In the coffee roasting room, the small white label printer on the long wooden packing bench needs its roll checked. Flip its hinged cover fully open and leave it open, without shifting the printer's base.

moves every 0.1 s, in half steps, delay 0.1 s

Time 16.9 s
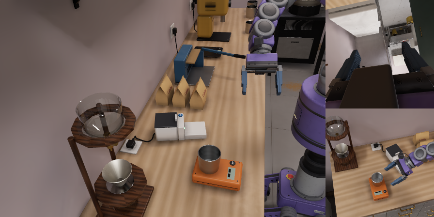C537 R568624424484556419597496478094e620565513

B500563506
R505496503 B500562506
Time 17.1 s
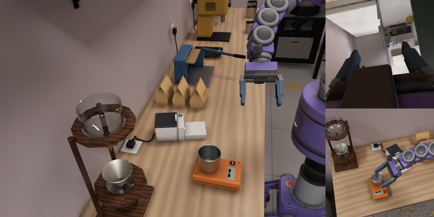C537 R564624410485556418598496479094e615565500

B500557506
B500552506
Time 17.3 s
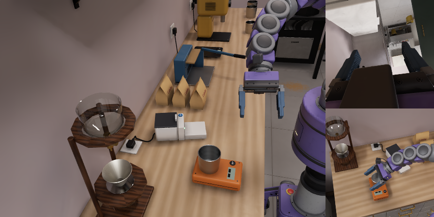C537 R560624395485556418598496480094e611565487

B501544505
B501535503
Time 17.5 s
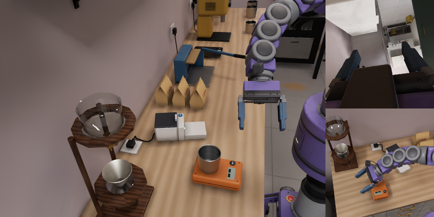C537 R557625383486556418598496480094e607565476

B500524502
B500512501
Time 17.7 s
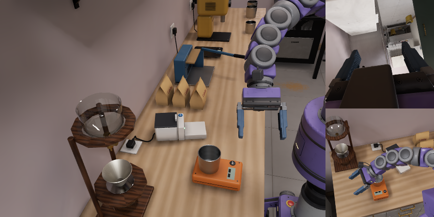C537 R555625376486556418598496481094e605565468

R507494510
hold
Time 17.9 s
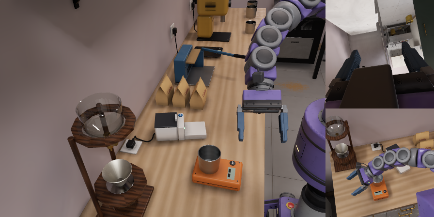C537 R554624374486556418598496481094e604565466

hold
hold
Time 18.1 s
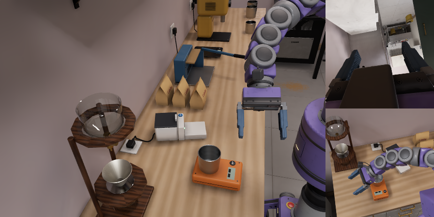C537 R555624377486555418598496481094e605565467

hold
hold
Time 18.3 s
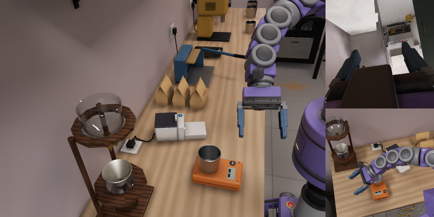C537 R555624377486555418598496481094e604565466

hold
hold
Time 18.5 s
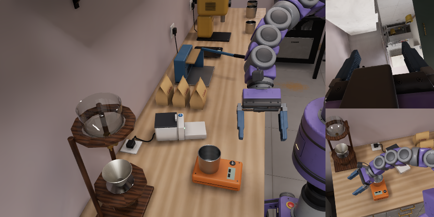C537 R555624375487556418598496481094e603565465

hold
R502498506501500502500
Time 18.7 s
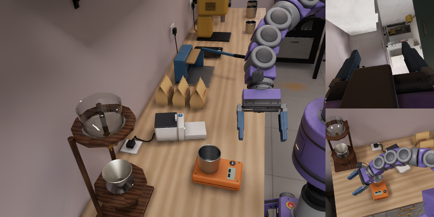C537 R555624375487556418598496481094e603565464

R494504521509498508500
R486512542517496516500
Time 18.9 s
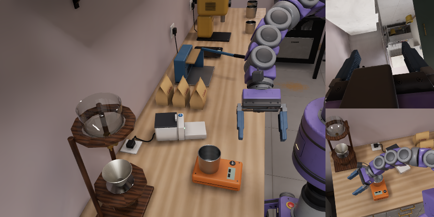C537 R554625376486557419598497481094e603565465

R475520568529494525500
R467530590537490533500
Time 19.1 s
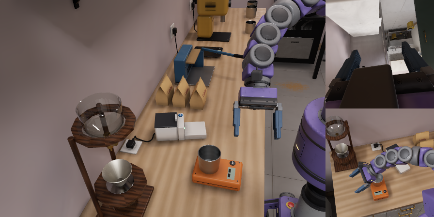C537 R552627382483562423598506483094e604563465

R462534600542486535500
R458538603544484535500
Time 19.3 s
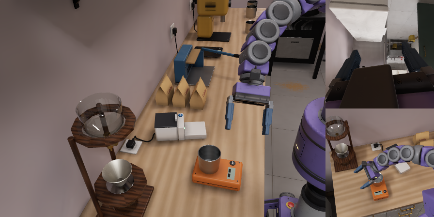C537 R548630392478570432597521489094e606560465

R459540605545482532500
R461540604545480530500
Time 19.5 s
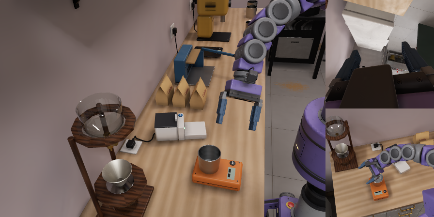C537 R543635403472577443594534500094e607559465

R461540606546476528500
R463540603545474524500
